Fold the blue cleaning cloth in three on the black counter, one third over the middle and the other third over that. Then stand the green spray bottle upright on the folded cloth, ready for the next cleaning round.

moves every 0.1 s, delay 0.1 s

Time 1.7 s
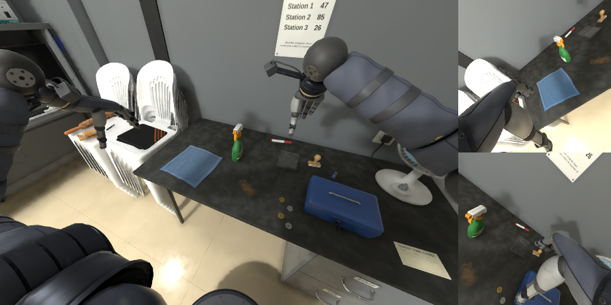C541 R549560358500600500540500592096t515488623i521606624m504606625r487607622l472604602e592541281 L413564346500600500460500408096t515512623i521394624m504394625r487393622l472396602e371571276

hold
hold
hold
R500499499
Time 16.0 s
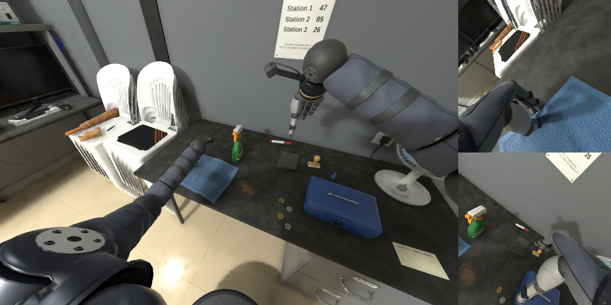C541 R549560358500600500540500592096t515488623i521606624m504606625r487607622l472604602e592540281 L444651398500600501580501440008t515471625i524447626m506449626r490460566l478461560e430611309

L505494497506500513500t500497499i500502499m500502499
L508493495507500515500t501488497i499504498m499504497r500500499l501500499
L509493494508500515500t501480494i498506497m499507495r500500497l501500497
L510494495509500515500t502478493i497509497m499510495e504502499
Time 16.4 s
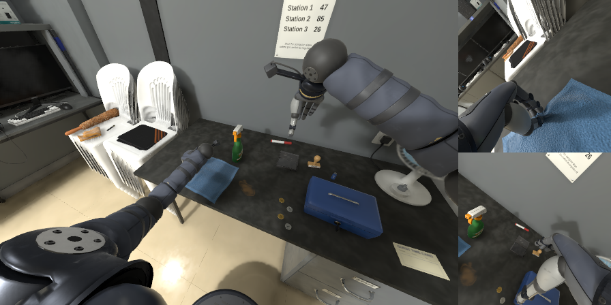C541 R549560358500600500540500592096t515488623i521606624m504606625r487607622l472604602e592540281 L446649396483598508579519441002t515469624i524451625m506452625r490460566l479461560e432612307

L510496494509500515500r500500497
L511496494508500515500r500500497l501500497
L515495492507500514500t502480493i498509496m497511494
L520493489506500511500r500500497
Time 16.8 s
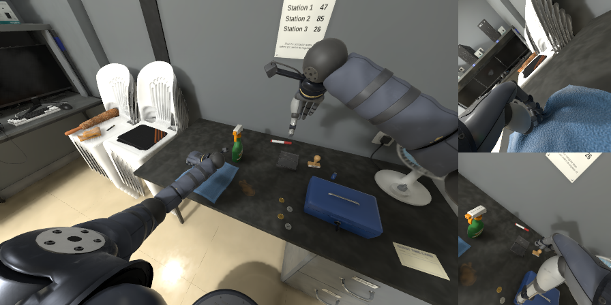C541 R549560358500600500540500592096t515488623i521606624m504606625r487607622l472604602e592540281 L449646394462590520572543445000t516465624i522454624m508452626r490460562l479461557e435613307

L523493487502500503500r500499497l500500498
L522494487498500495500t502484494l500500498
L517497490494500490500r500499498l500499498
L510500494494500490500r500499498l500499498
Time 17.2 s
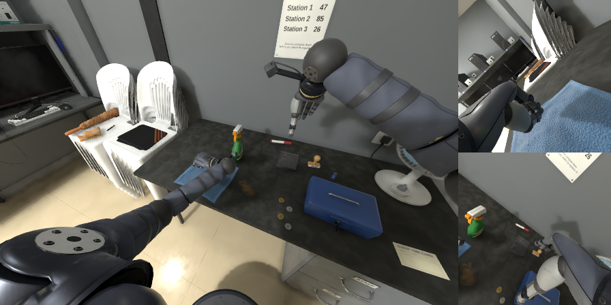C541 R549560358500600500540500592096t515488623i521606624m504606625r487607622l472604602e592540281 L458643389456587524569549446000t515460623i524454624m506456624r490460558l479461554e440614306

L504501498496500494500i497505497m500503496
Lr500499499l500499499
Lr500498499l500499499
L497500502499500498500t501486495i498506497m499504497r500499500
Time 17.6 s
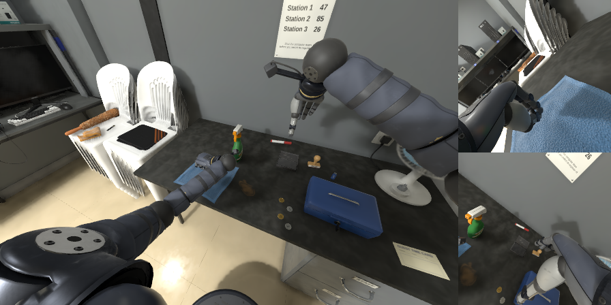C541 R549560358500600500540500592096t515488623i521606624m504606625r487607622l472604602e592540281 L461644388465592518573539444000t516459623i523452624m506454624r490459557l478460552e441615306

L486500507496500493500t500496498i500497500m500496500r500501502l501500501
L475501513493500487500t499511501i502486502m500484502r500502506l501502505
L467504518490500482500t499520502i501480501m500481502
L465507519490500481500t499519502i501482501m499482501
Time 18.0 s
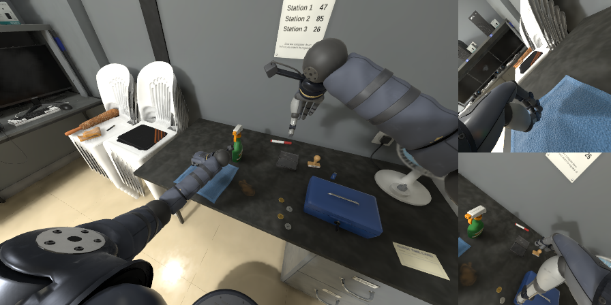C541 R549560358500600500540500592096t515488623i521606624m504606625r487607622l472604602e592540281 L456644390474596513576528442000t516459622i524448625m507448624r490459558l479460553e437614306

L470508516492500483500i500488500m499488500r500500502l500500502
L479507511494501488500m500494500r500500502l500500502
L490503506497501494500i499499499
Lr500500502l500500502
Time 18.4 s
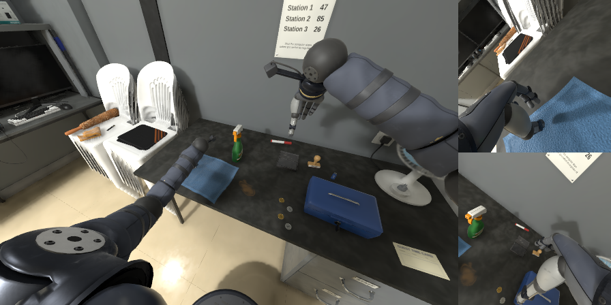C541 R549560358500600500540500592096t515488623i521606624m504606625r487607622l472604602e592540281 L444648397498600501580502440033t515477624i525429626m506430625r490460563l479461557e431611308

L500500500r500500502l500500502
Lt500499500
L500501499
L500505499
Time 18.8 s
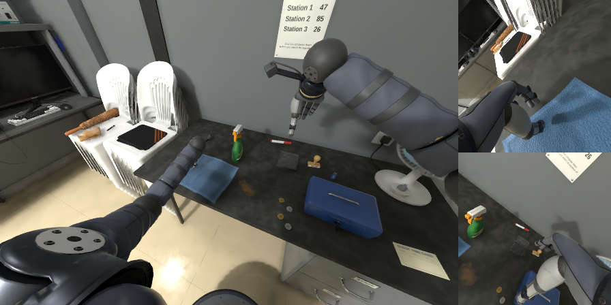C541 R549560358500600500540500592096t515488623i521606624m504606625r487607622l472604602e592540281 L444648397500600500580500439033t515478624i524430625m506429625r490460565l478461559e431611308

L501508499r500500501
L501509499
L500508500
L500506500500499500500
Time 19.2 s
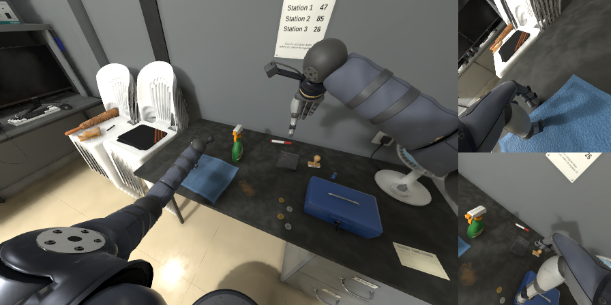C541 R549560358500600500540500592096t515488623i521606624m504606625r487607622l472604602e592540281 L444651397500600500580500439032t515477624i524430625m506429625r490460566l478461560e431611308

L500505499
hold
Lt501500501
hold
Lt502501501
Lt501496500i500504500m500505500
L500506499t501495500
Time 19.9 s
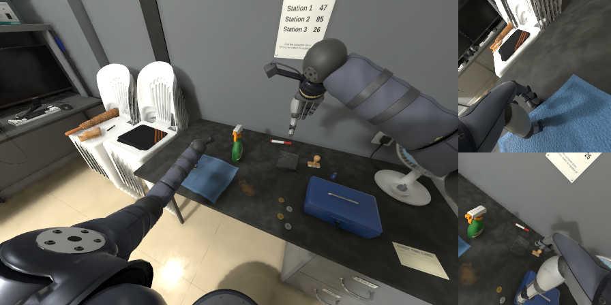C541 R549560358500600500540500592096t515488623i521606624m504606625r487607622l472604602e592540281 L444651397500600500580500440032t514476624i524430625m506429625r490460566l478461560e431612308

Lm500505500
Lt501495500i500504500m500505500
Lt501499500m500505500
L499506500i500504501m500505500
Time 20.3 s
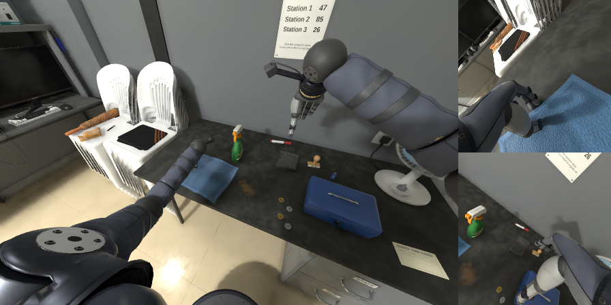C541 R549560358500600500540500592096t515488623i521606624m504606625r487607622l472604602e592540281 L444651397500600500580500440025t514475625i524434625m506435626r490460566l478461560e431612308

Li500504501m500506500
Li500505500m500506500
Lt501499500i500507500m500506500
L500506499i500507500m500506500
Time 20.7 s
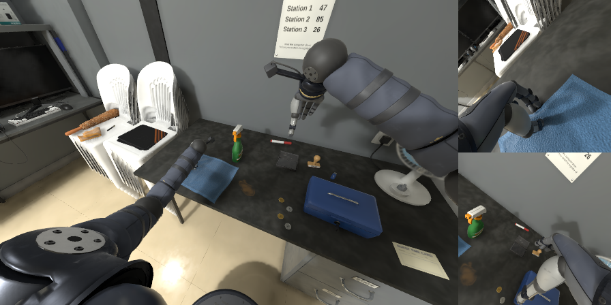C541 R549560358500600500540500592096t515488623i521606624m504606625r487607622l472604602e592540281 L444651397500600500580500440020t514475624i524439626m506442626r490460566l478461560e432612308

Li500506500m500506500
Li500507499m500506499
Li500507499m500506499
Li500506499m500505500
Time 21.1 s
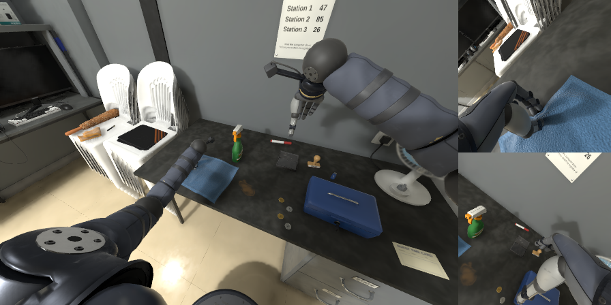C541 R549560358500600500540500592096t515488623i521606624m504606625r487607622l472604602e592540281 L444651397500600500580500440012t514475624i524447626m506449626r490460566l478461560e432612308

Lt501496500i499502500m500501500
Lt502487498i498504498m499504498r500500498l500500499
Lt503479495i497507497m499507495r500500497l501500497
Lt503476493i498509496m499509495
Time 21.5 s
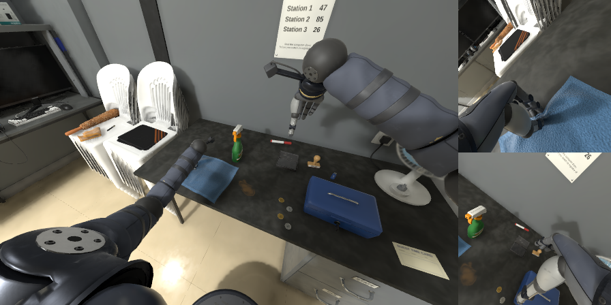C541 R549560358500600500540500592096t515488623i521606624m504606625r487607622l472604602e592540281 L444651397500600500580500440006t514474624i523452625m506452625r490460566l478461559e432612308

Lt503477493m499510495r500500497
Li498507497r500500497l501500497
Lt503476493
L500504499501500502500r500500497
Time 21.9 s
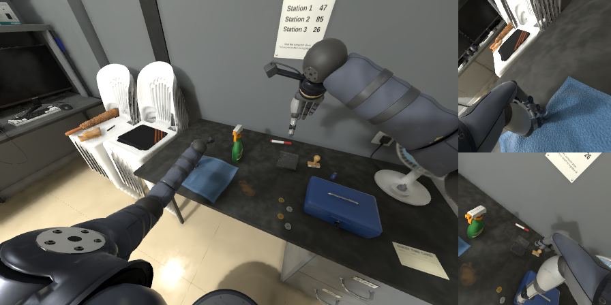C541 R549560358500600500540500592096t515488623i521606624m504606625r487607622l472604602e592540281 L444651397500600500580500440001t514471624i523456623m507454625r491460562l479461556e432612308

L502499498503501507500i498507497r499500497l500500498
L504495497505501512500l500500498
L507493496508500515500r500499497e501502498
L510492494510500516500t503476492r500499498l500499498
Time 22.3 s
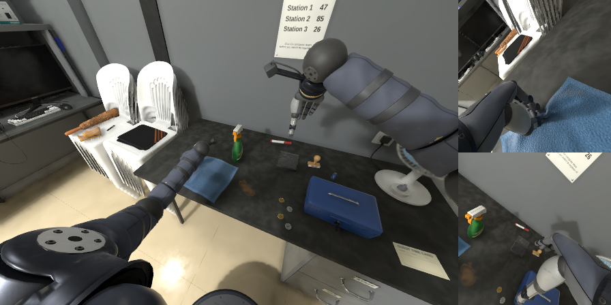C541 R549560358500600500540500592096t515488623i521606624m504606625r487607622l472604602e592540281 L445650396491600504579509440001t514470624i523454624m507453625r490460559l479461553e432612307

L510493494510500517500
L511494494509500517500r499499499
L512494493509500516500l500499499
L516494491508500514500r500498499
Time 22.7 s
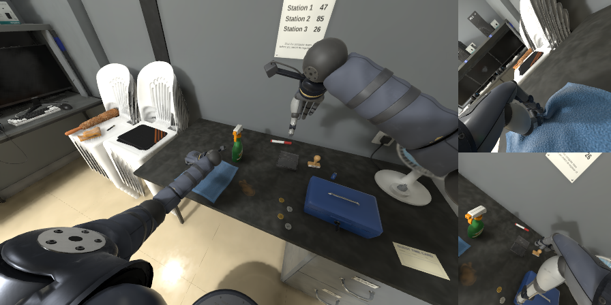C541 R549560358500600500540500592096t515488623i521606624m504606625r487607622l472604602e592540281 L448647394468593517573536443001t514469624i524454624m507453626r490459557l479460551e434614306

L521494488505500509500l500499500
L523493487l500499500
L519496489496500494500
L514500491492500487500
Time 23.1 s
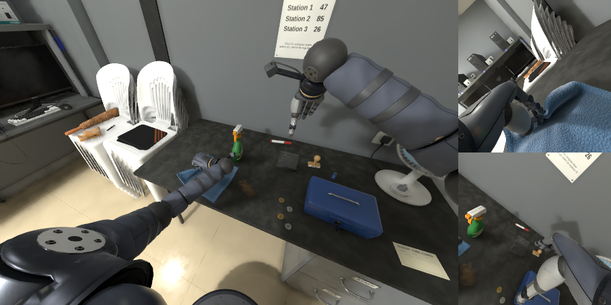C541 R549560358500600500540500592096t515488623i521606624m504606625r487607622l472604602e592540281 L456644390455586525567551446001t514469624i524453624m507453626r490458556l478459551e440615305

L514505492492500486500
L514509491494500489500
L514509492496500493500
L512507493497500496500e504501499
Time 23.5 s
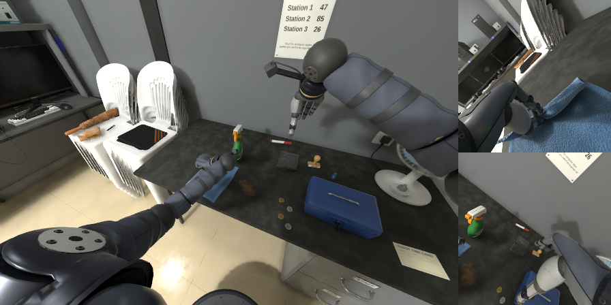C541 R549560358500600500540500592096t515488623i521606624m504606625r487607622l472604602e592540281 L463646386471595516575532442001t514469624i524454624m507453626r490457556l478458551e442617304

L507504496499500498500
hold
hold
hold
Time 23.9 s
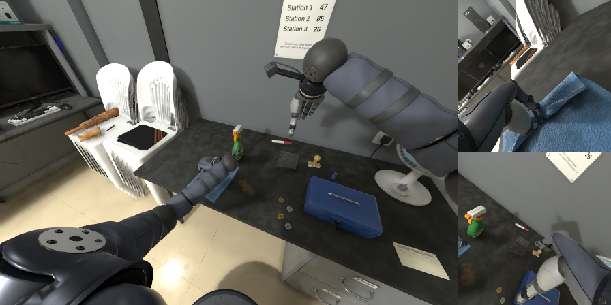C541 R549560358500600500540500592096t515488623i521606624m504606625r487607622l472604602e592540281 L467648384475596514576528441001t514469624i524454624m507453626r490457556l478458551e443617303

hold
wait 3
L501499499t503478492
L502498499t502486495i499500499m499501497r500501502l500501501
L503498498t501499499i502486502m500486500r500502507l501502506
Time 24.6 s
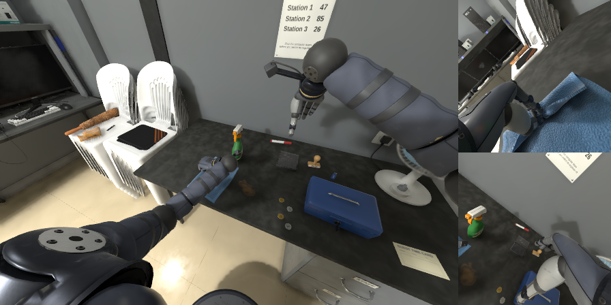C541 R549560358500600500540500592096t515488623i521606624m504606625r487607622l472604602e592540281 L467648384475596514576528441001t514469624i524454624m507453626r490457556l478458551e443617303

L503498498t501507500i500477501m500478500r500502508l500501506
L503499498t501510501i500477500m499480500r500501507l500501504
L504497498t500510501i499485500m499486500r500500504l500500502
L507491496499502500500t500504500i499494500m499495500l500500502
